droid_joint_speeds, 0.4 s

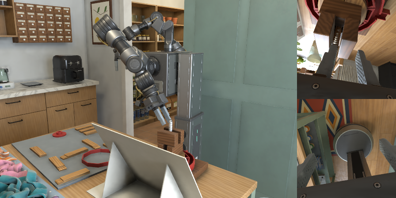R joints 149 -7 -132 99 -31 51 -159, 454 -13 354, 0 0 -100, 0 -100 0, 110. L joints -5 126 -138 127 11 -7 59, -262 551 216, -57 3 -82, -7 -100 1, 34. Torso joints 737. Base. Camera -797 1483 563, 54 -81 -22, -83 -56 0

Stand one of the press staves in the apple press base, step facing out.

[0.00, 0.00, 0.00, 0.00, 0.00, 0.00, 0.00, 0.00, -0.26, 0.16, 0.37, -0.01, -0.03, 0.33, -0.23, 0.69, 0.000, 0.000, 0.000, 0.000]
